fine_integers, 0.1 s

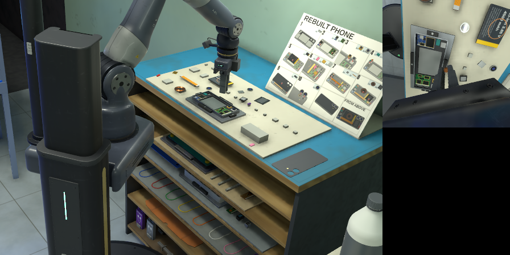R 427 -251 60, 0 -1 -100, 100 -10 0, 11. Base. Camera -1205 -588 879, 83 23 -51, 29 -95 6
42723,-25065,5953,23244,21109,-105,1066,0,0,0

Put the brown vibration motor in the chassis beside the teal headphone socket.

43722,-21207,4946,23256,21128,-38,698,-3,-4,2
